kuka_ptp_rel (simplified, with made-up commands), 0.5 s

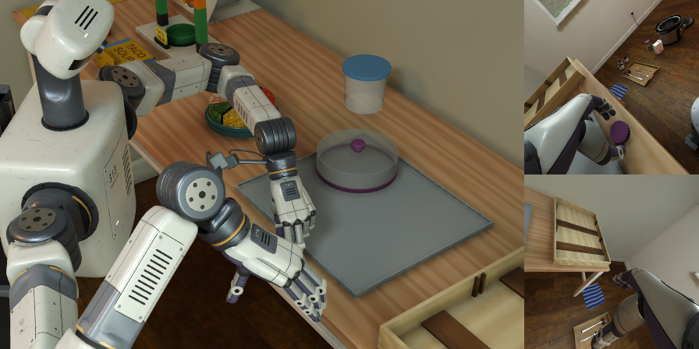R joints 93 73 -49 120 -93 102 -137, 437 -331 334, 0 0 -100, 100 0 0, 96, tips 15 -12 123, 21 106 124, 4 106 125, -13 107 122, -28 104 102. L joints 59 61 -71 127 74 -55 -2, 421 135 33, 0 0 -100, -43 90 0, 56, tips 15 -11 124, 24 -83 126, 6 -83 126, -10 -41 65, -21 -39 60. Torso joints 673. Base. Camera 507 -1153 1156, -8 80 -59, 100 10 -1

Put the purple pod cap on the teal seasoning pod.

L: PTP_REL {A1 -1.48, A2 -0.24, A3 -0.67, A4 -0.72, A5 -1.53, A6 1.29, A7 -0.44}
L: GRIP(57.6)
